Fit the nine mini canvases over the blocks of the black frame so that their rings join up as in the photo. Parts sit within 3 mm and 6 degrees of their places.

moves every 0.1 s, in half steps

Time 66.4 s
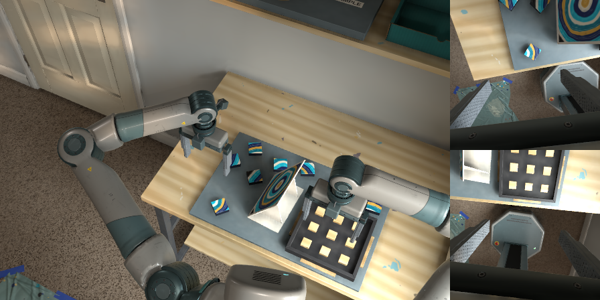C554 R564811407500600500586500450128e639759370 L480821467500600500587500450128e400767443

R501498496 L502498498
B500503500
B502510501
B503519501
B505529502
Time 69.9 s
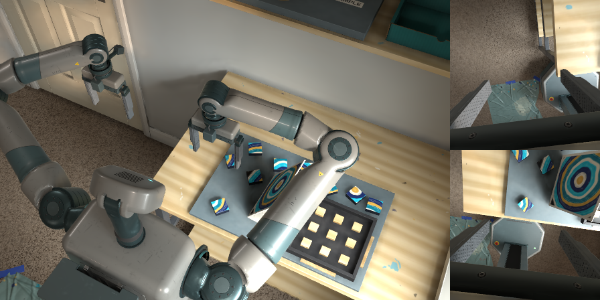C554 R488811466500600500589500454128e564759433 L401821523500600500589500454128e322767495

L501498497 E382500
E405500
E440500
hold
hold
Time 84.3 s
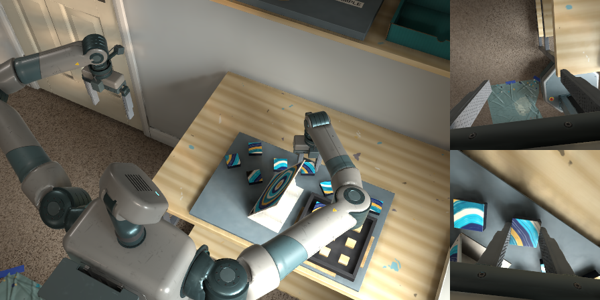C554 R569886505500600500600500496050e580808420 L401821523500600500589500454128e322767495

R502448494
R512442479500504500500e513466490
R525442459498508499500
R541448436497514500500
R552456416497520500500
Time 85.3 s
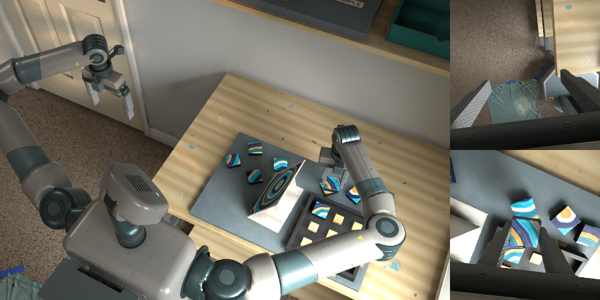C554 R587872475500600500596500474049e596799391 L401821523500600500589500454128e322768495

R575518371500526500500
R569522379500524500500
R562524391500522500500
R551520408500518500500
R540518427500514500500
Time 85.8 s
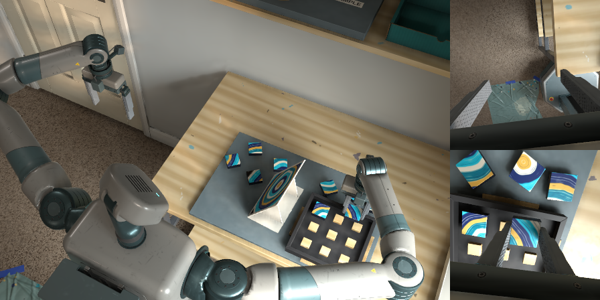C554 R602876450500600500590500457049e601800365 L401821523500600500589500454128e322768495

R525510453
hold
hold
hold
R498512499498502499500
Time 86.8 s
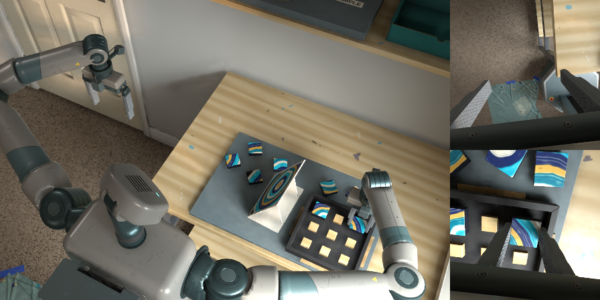C554 R605883445500600499588500453049e601803361 L401821523500600500589500454128e322767495

R498512499
R498512499
hold
R498502499500500500510
R498500499500500500505
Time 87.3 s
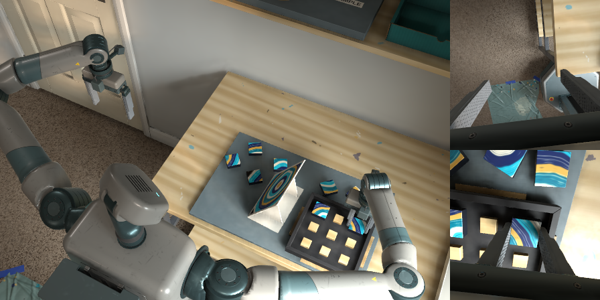C554 R605886445500600500589500454059e601803361 L401821523500600500589500454128e322767495

hold
hold
R500496500
R500488500
R498476499
R498462499e501482498
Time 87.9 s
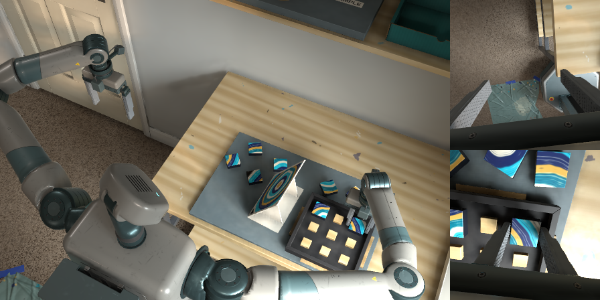C554 R605885445500600499589500454054e601803361 L401821523500600500589500454128e322767495

R497454500501498498500e502480501
R492454514503490500500e501480511
R482462532504482498500
R472472554507470498500
R464482571508462496514
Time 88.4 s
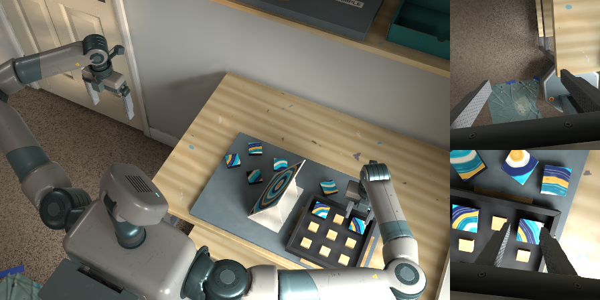C554 R603876450501600502592500462054e601800364 L401821523500600500589500454128e322768495

R459490583511454496500
R455498592512450497500
R452504595511448499500
R452510595513448500500
R455512592513450500500
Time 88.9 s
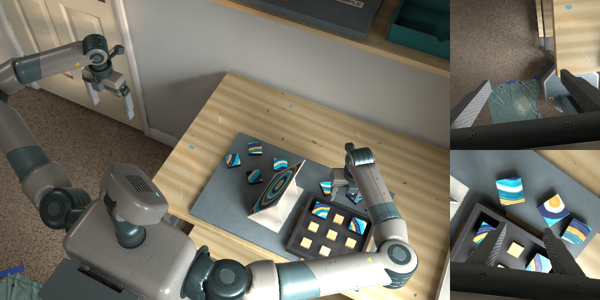C554 R594876467501600509600500494068e599802378 L401821523500600500589500454128e322767495

R458512584513454500500
R464512571510460500500e485508557
R471512556509468502500
R481506533507480501500
hold
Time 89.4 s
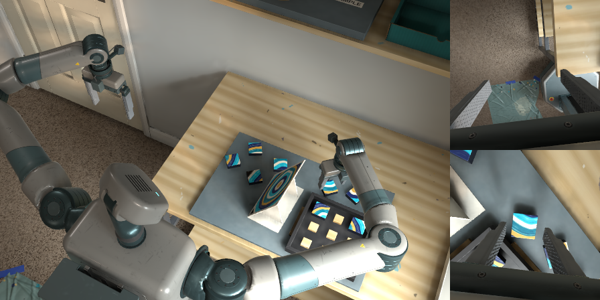C554 R586879484496599516597500525068e597804388 L401821523500600500589500454128e322768495

hold
R500498497500500500500
hold
hold
R500514500
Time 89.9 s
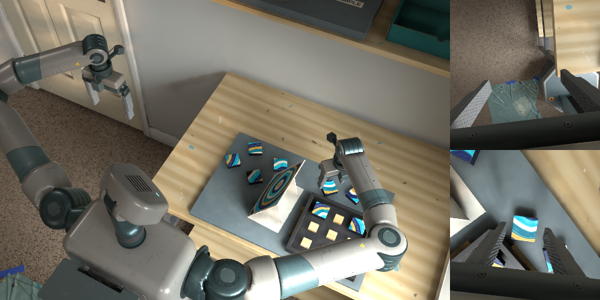C554 R586879485496598517596500527068e597804389 L401821523500600500589500454128e322768495

R498528499
R498538499
R500536497
R501526498
R500518497500500500495
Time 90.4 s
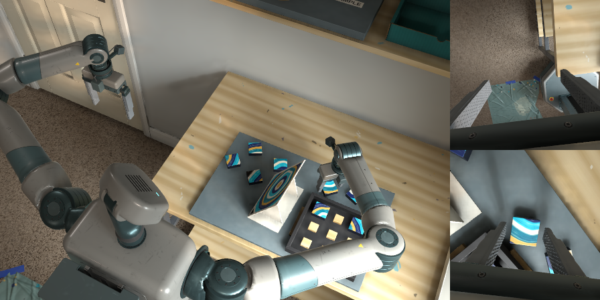C554 R586886485495599517596500526068e596807389 L401821523500600500589500454128e322768495

R500510497
R500506497500500500495
hold
R500500500500500500495
hold
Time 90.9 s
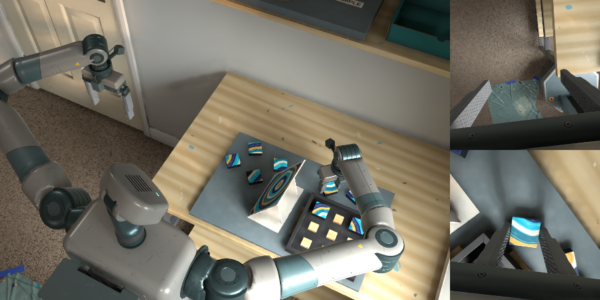C554 R586888485495599516596500526054e596808389 L401821523500600500589500454128e322768495

R498498499500500500495
hold
R500496497501500498495
hold
hold
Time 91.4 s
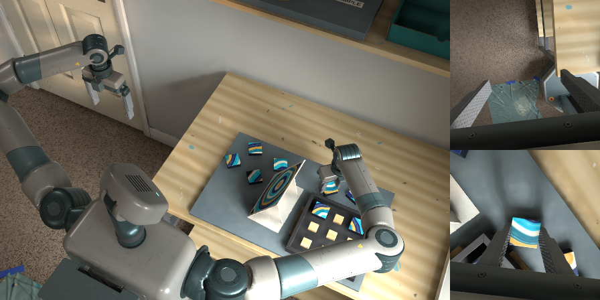C554 R586888485496599517596500527050e596808389 L401821523500600500589500454128e322768495

R498488499
R498476499
R498458499
R501448496499498502500
R500446490499484502500
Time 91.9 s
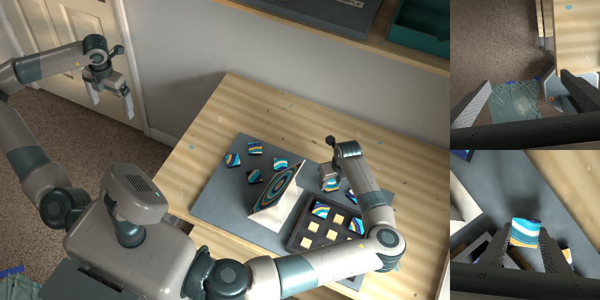C554 R586882485496599517596499527050e596806389 L401821523500600500589500454128e322768495

R503452484500464500500
R502460476500442500500
R503468467500426500500e506480487
R504476460499412502500
R505480455500404500500
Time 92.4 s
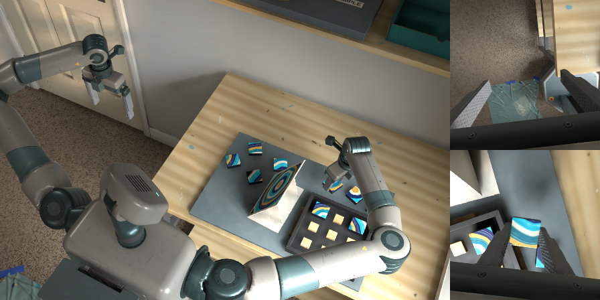C554 R587874480489599513577500564050e598802385 L401821523500600500589500454128e322767495

R504488450500398500500
R505492445500396500500
R507498444499394502500
R508502442499394502500e501498496
R507504444500394500500e501500496
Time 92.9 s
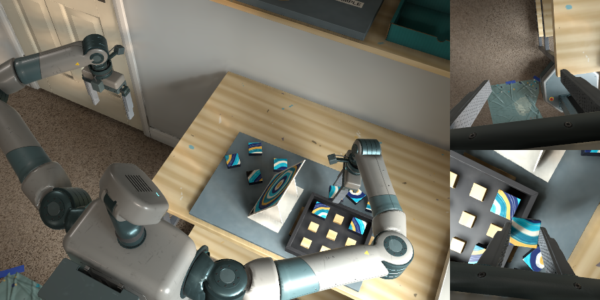C554 R588873469483598502511500599050e598802382 L401821523500600500589500454128e322767495

R507506444500394500500e502498488
R505510445500396500500e502500491
R506512448500396500500
R506512454500402500500
R505512458500408500500
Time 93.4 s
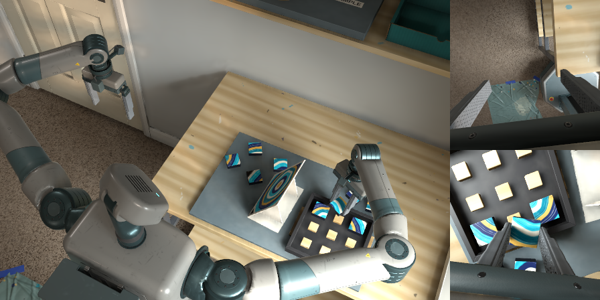C554 R589875458486599490444500583050e599801379 L401821523500600500589500454128e322768495

R505512465500424500500
R501512473499438502500
R501508483500462500500
hold
R500500497500494500500
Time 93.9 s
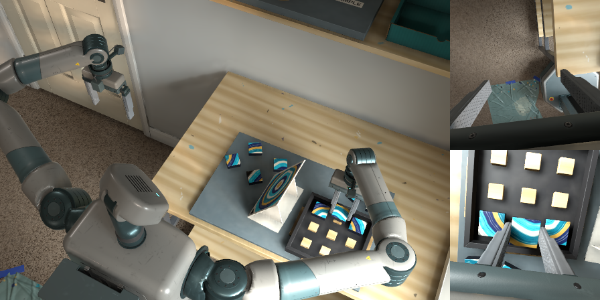C554 R590878452492598485412500547050e599802378 L401821523500600500589500454128e322768495

hold
hold
hold
R500510497
R500524497
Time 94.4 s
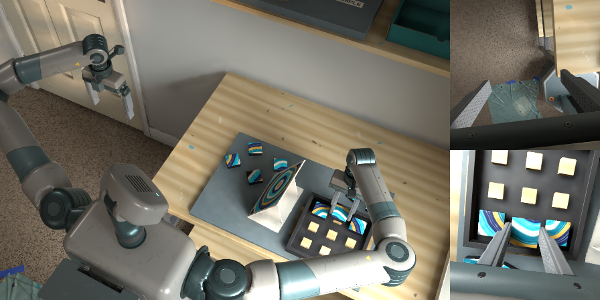C554 R590878452492598484411500546050e599803378 L401821523500600500589500454128e322768495

R500530497501500498500e498508506
R498528499
R498522499
R498518499
R498512499
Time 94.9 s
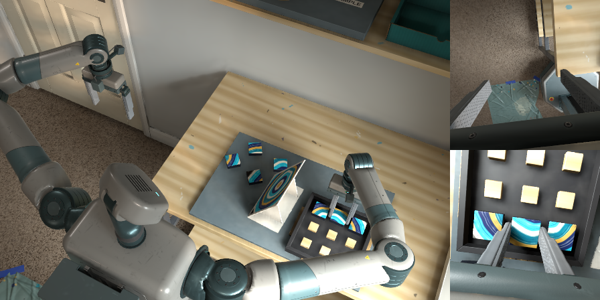C554 R590884452492599485411500546050e599804378 L401821523500600500589500454128e322767495

R498508499
R498506499
R498504499500500500510
R500500497500500500505
hold
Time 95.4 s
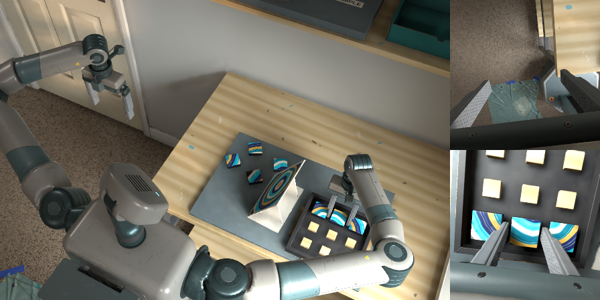C554 R590885453492599485411500546060e599805378 L401821523500600500589500454128e322767495

R500488497
R498478499
R500462500
R499452502
R495448519500504500500
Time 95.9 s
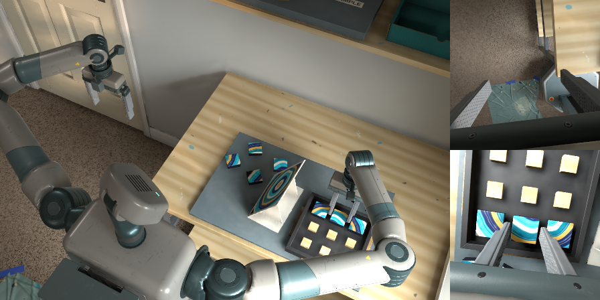C554 R590879453492599485411500546055e599803378 L401821523500600500589500454128e322767495

R489452540500508500500
R480460566501512498500
R472464586503516497514
R460470604504520498500e472490596
R449476615505522497500e465490605
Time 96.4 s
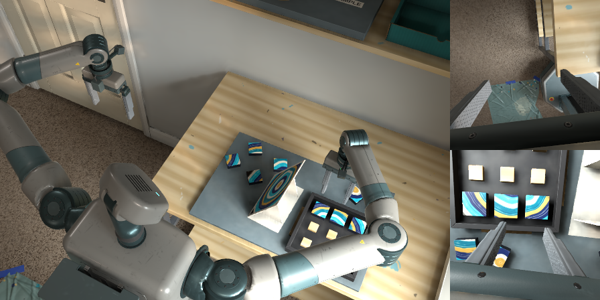C554 R586872467492599487416500554069e596801391 L401821523500600500589500454128e322767495

R435482622505524497500e456494613
R421486624507526495500e449496615
R408492621507528495500
R399496616507530495500
R387500609507532495500
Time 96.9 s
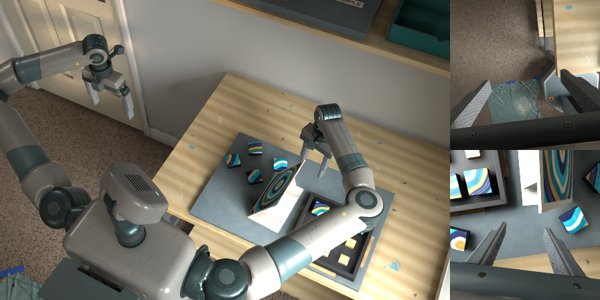C554 R567870496493599492430501572069e586800414 L401821523500600500589500454128e322767495

R379504600507532495500e427506603
R369510587505532494500e426508592
R363514572505534494500e427508585
R354518555505534494500e429510576
R352520540505536494500
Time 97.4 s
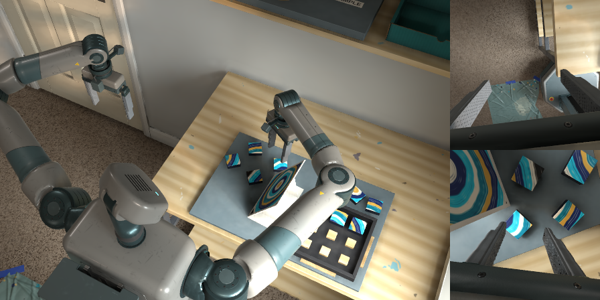C554 R541872512496600496448501585069e570801433 L401821523500600500589500454128e322768495

R353522523505534494500
R358524511504534495500
R368524502504530495500
R380524496503528497500
R401518492503524497500
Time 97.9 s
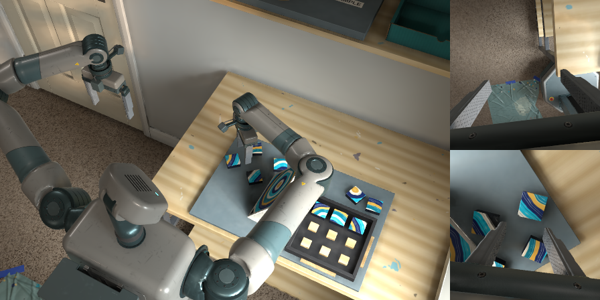C554 R508878516500600499472500596069e557805444 L401821523500600500589500454128e322768495

R421514490501518498500
R451508491
R477504494500506500500
hold
hold
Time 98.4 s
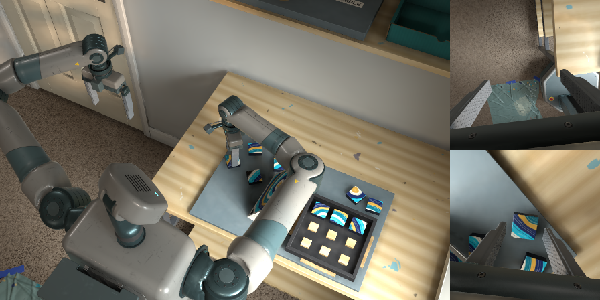C554 R500880515501600500479500598069e552807448 L401821523500600500589500454128e322768495

hold
hold
hold
R503498497
hold
hold
R501498496
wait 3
R501512498e498500499
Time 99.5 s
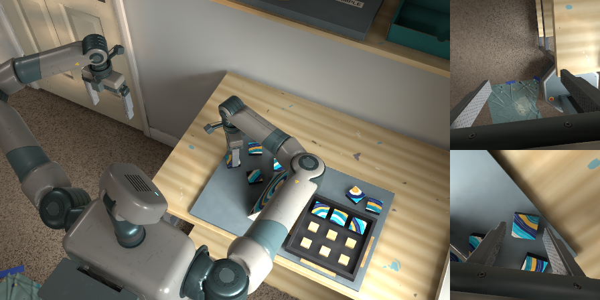C554 R500880515501600500479500598069e552807448 L401821523500600500589500454128e322768495

R501526498502498501500e498508499
R503534497e494520501
R501534496e494524501
R501526496
R500518497500500500495
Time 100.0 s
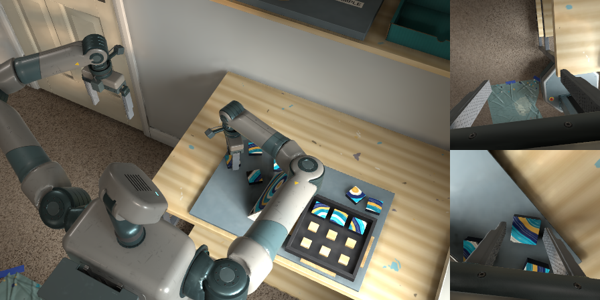C554 R500886514500600500478500597069e552810447 L401821523500600500589500454128e322767495

R500510497
R501504498500500500495
R501502498
R501500498500500500495
hold
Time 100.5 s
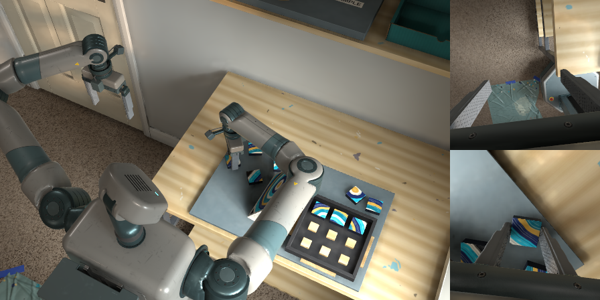C554 R500888514500600500478500597053e552811447 L401821523500600500589500454128e322767495

R500498497500500500495
hold
R500496497502500501495
hold
hold
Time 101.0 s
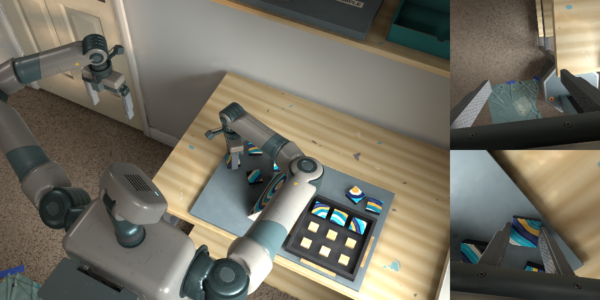C554 R500888514500600500478500597050e552811447 L401821523500600500589500454128e322767495

R501488498
R501476498
R501458498
R502446494500502500500
R513430484500508500500
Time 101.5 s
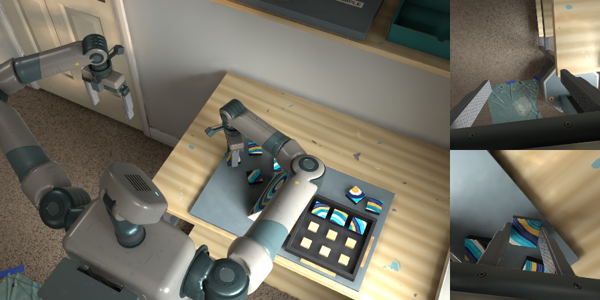C554 R500882515500600500478500598050e553808447 L401821523500600500589500454128e322767495

R527420470500516500500
R543410453499526502500
R554404439499534502500e563448456
R567400426499542502500e575442442
R575398416499550502500
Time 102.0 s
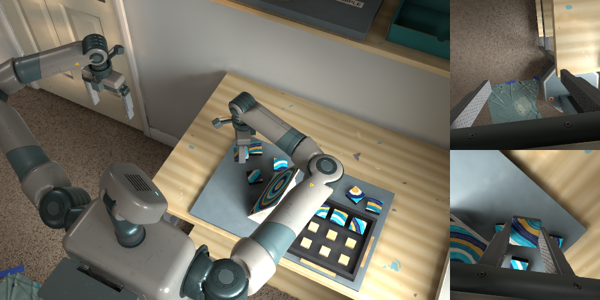C554 R509864505499600501497499600050e565798439 L401821523500600500589500454128e322767495

R582402407499558502500
R586404402497562503500
R591412396497568503500
R592420392497572503500
R594430389499576502500
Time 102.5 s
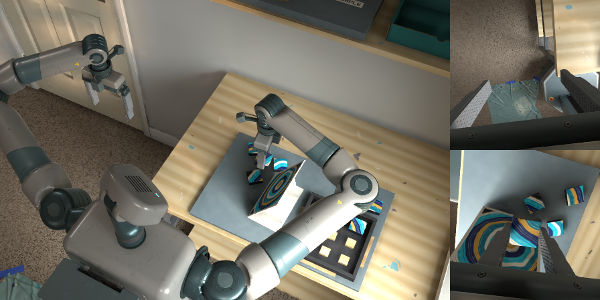C554 R526846487498600502538499593050e583788419 L401821523500600500589500454128e322768495

R594440386497578500500e568464377
R594456383497580500500
R591474383499580502500
R586498387499580502500
R579516392499580502500
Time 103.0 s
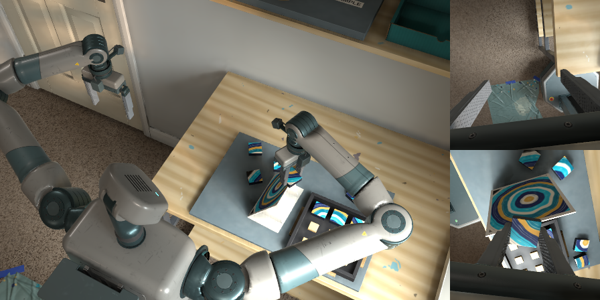C554 R547836461498600503586500552050e596784390 L401821523500600500589500454128e322767495

R566540399497578500500
R554562407497576500500
R541584417496572499500
R532596428498570499500
R523606436498564499500e505538433
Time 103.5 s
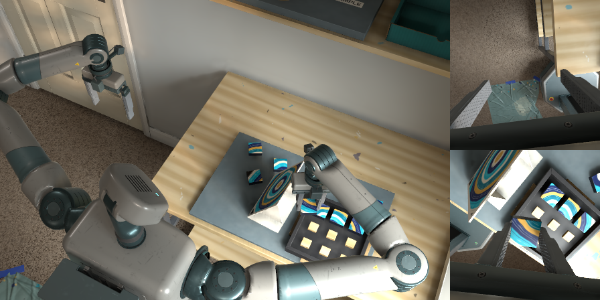C554 R559850442500600502600500498050e601791367 L401821523500600500589500454128e322767495

R514610444497558500500
R508608452497552500500
R503600461499546502500
R498586470500536500500
R498568478500528500500
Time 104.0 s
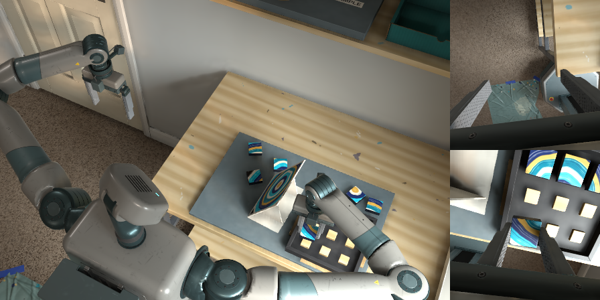C554 R561872432500600500592500460050e601799357 L401821523500600500589500454128e322767495

R497542488
hold
R500504497500502500500
hold
hold
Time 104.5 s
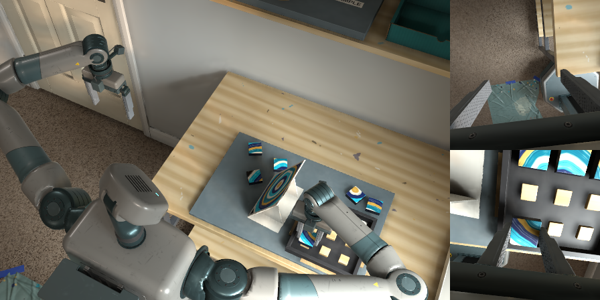C554 R561878431500600500589500454050e601801356 L401821523500600500589500454128e322767495

R498512499
R496526499
R496532499
R498528499
R498522499
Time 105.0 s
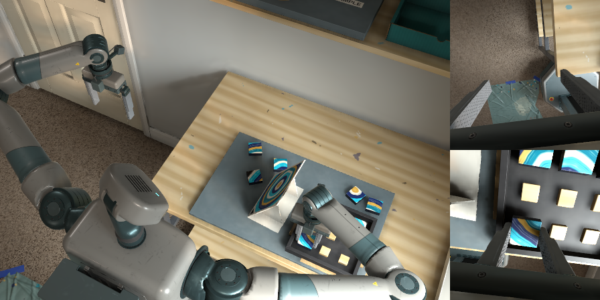C554 R560883431500600500589500454050e601803357 L401821523500600500589500454128e322767495

R498516499
R498512499
R500510497
hold
R500504497499500502510
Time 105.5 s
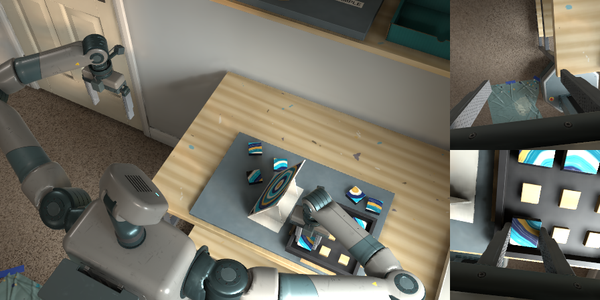C554 R560886431500600500589500454052e601805357 L401821523500600500589500454128e322767495

R498500499500500500505
R498498499500500500500
R498488499
R498478499
R500464497
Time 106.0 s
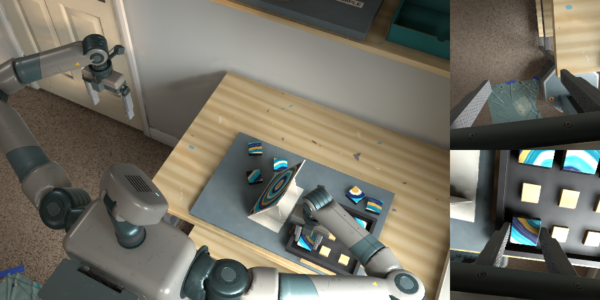C554 R560884431500600500589500454055e601804357 L401821523500600500589500454128e322767495

R497454497e503476500
R483446489499502502500
R465444482497504500500
R442444477496508502500
R425448478496512502514
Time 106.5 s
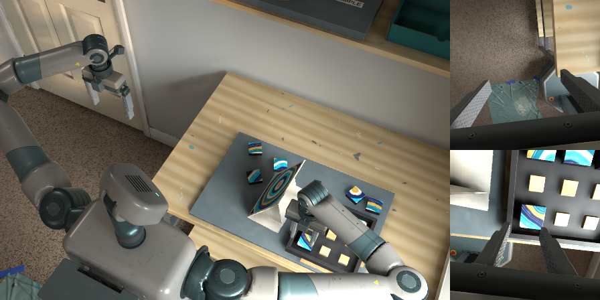C554 R554873428499600499587500451055e601800358 L401821523500600500589500454128e322767495

R408452487495518503500
R399458501493522505500
R393464522493530505500
R391470540495536503500e482490634
R388476559497542503500e471492648 Le503500503
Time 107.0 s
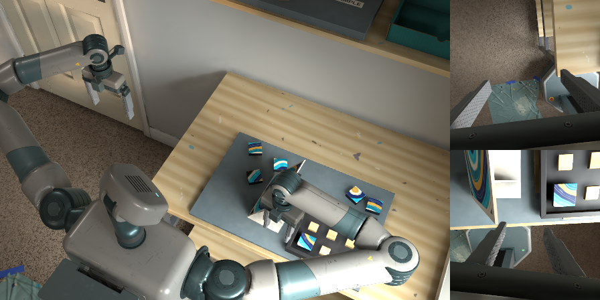C554 R532865432497600496575500434069e600798377 L401821523500600500589500454128e322768495

R390482573497544503500
R399488588499546502500
R410500597502546501500
R426508608503546500500
R445516617504544498500
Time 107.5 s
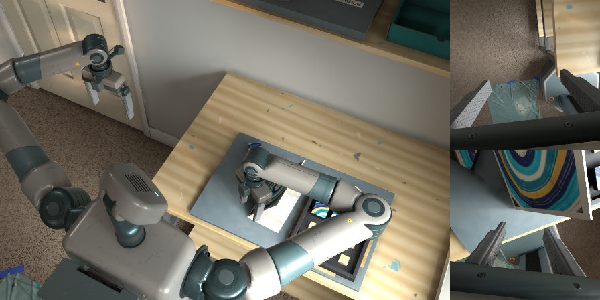C554 R512864452495600496549499413069e589798408 L401821523500600500589500454128e322767495

R470526624503540497500
R491534629503534497500
R514542629504530495500e461516556
R530546626505524497500
R541546618505520494500
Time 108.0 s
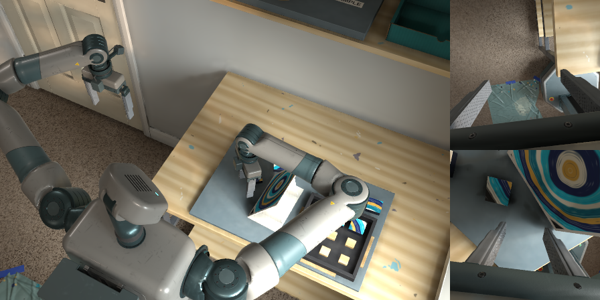C554 R512872480497600498527499404069e578802424 L401821523500600500589500454128e322768495

R546544609504516495500
R546540590504512495500
R541534571504508495500
R529520541
R516510518
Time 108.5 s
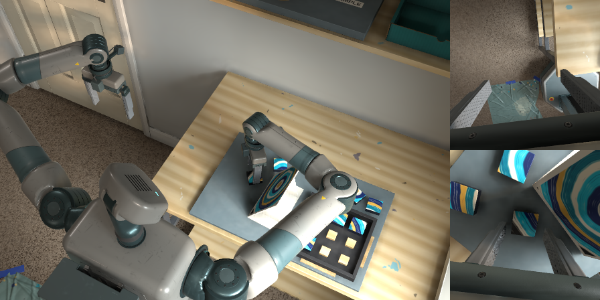C554 R519879496500600499520499402069e572806431 L401821523500600500589500454128e322768495

R507502503503500500500
R504498498
hold
hold
R501512498
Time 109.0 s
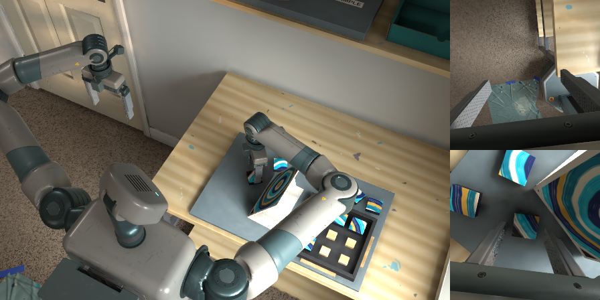C554 R520880497500600500520500402069e573806430 L401821523500600500589500454128e322768495

R503526497
R503536497
R503534497
R503526497
R500520497500500500495
